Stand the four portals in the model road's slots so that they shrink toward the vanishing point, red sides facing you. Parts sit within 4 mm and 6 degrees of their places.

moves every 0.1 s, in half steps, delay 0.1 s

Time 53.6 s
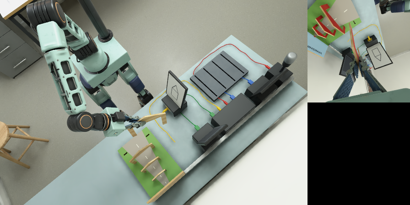C564 R439713321552583522462499593005e389612381

R424574464504480496500e501548415
R426576466504480496500e497556416
R434572469502482496500e492556424
R441564474502482496500
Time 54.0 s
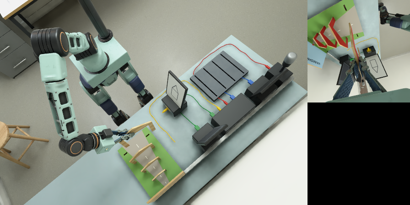C564 R422729313552580532449499586005e388623363

R458552483500486498500
R477542489500490500500
R489532495
R496524498500498500500
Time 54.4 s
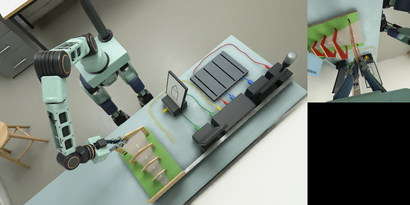C564 R413741309550578538440499580005e386633352

R500514500
hold
hold
hold
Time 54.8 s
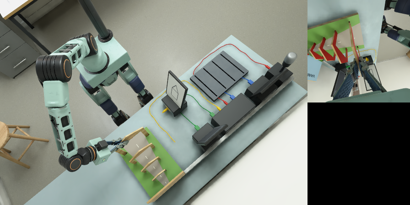C564 R412745309549578539439499579005e386635350

R500506500
R500512500
R500514500
R500516502
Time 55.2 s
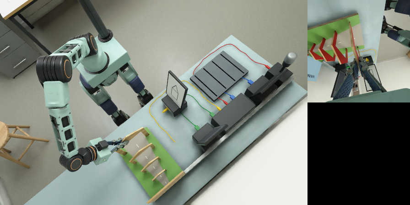C564 R412746309549578539439499579005e386635349

R500518502
R500520500
hold
R500504500
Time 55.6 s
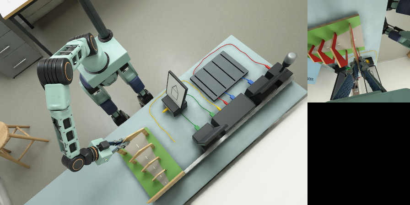C564 R412750309549578539439500579005e386637348

hold
hold
R500510500
R500518498
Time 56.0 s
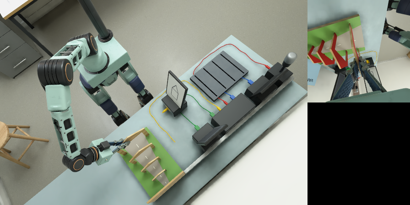C564 R412750309549578539439500579005e386637347

R500514498
R500504500500500500510
R500502500500500500504
hold
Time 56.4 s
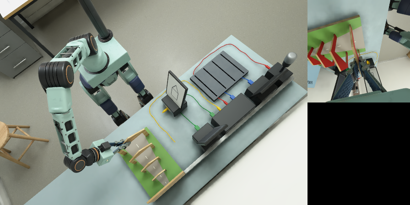C564 R412753309549578539439499579005e386639346

hold
hold
hold
hold
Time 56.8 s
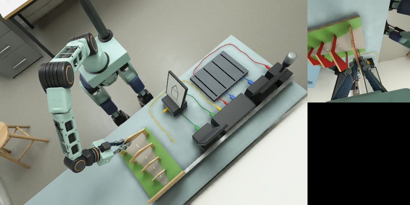C564 R412753309549578539439499579010e386639346

R498490498
R496480496
R491466495
R489452491e500482516
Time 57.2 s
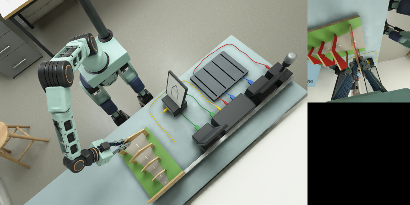C564 R412751308549578539439499579010e386638347

R485440488e498478518
R485432490500500500531e492474521
R475428497e487470524
R468428506500500500540e485470528
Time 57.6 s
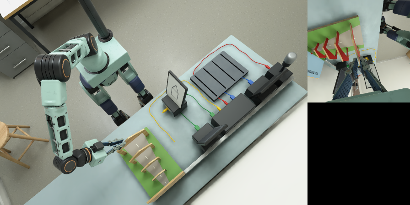C564 R409739306549578538439499579012e385633351

R462438518500498500540e483468532
R459452529502498500540e483470532
R463468530502500500540e487474526
R474482523502500498540
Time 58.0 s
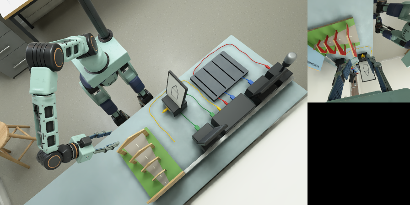C564 R401725310549578538439500579064e381626358

R487492513
hold
R500500500500500502500
hold
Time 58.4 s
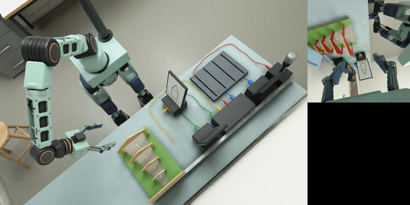C564 R398723313550577539439500579104e380624360

hold
hold
hold
hold
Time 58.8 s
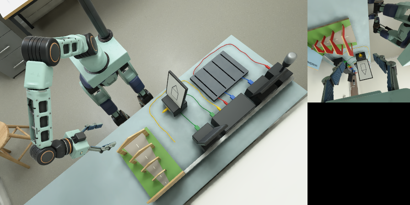C564 R398723313549578539439499579104e380624360

hold
hold
hold
hold
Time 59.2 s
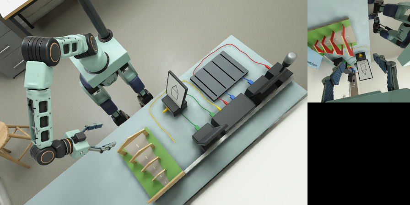C564 R398723313549578539439499579104e380624360

hold
hold
hold
hold
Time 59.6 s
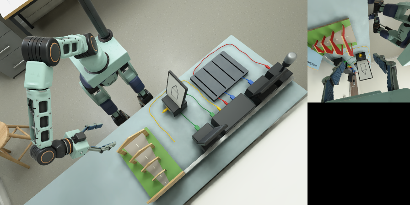C564 R398723313549578539439499579104e380624360

done
